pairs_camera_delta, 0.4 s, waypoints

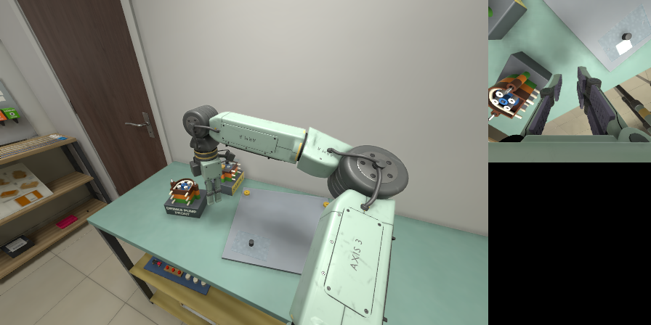R -105 106 532, 0 85 53, 52 45 -73, 25. Base. Camera 1315, 0 -86 -52

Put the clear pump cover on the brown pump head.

position x=+118 y=+103 z=-29 rotation rx=-0.5 ry=-0.7 rz=-0.8
